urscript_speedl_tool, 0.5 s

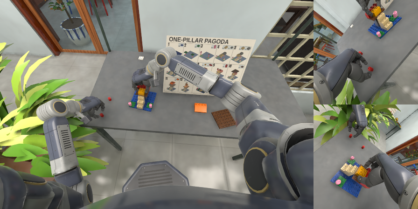R -78 551 419, 0 100 2, -99 0 13, 18, tips 24 23 124, 19 67 126, 7 45 63, -10 43 56, -22 42 50. L -292 605 310, 0 100 0, -42 0 -91, 14, tips 15 -26 124, 15 -68 125, 6 -43 74, -10 -40 66, -21 -39 60. Base. Camera 643, 0 86 51, 100 0 0

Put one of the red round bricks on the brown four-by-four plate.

speedl(in_tool([-0.001, -0.002, -0.056, 0.00, 0.00, 0.00]), a=5) # right
rq_move(191) # right
set_thumb([-0.014, -0.008, 0.000]) # right
set_index([-0.006, 0.014, 0.000]) # right
set_middle([0.000, -0.001, 0.011]) # right
set_ring([0.001, -0.004, 0.012]) # right
set_little([-0.001, -0.002, 0.009]) # right
speedl(in_tool([0.001, 0.000, 0.026, 0.00, 0.00, 0.00]), a=5) # left
rq_move(244) # left
set_thumb([0.000, -0.011, 0.000]) # left
set_index([0.001, 0.016, 0.000]) # left
set_middle([0.000, 0.000, 0.000]) # left
set_ring([0.000, 0.000, 0.000]) # left
set_little([0.000, 0.000, 0.000]) # left
set_base([0.000, 0.000, 0.000])
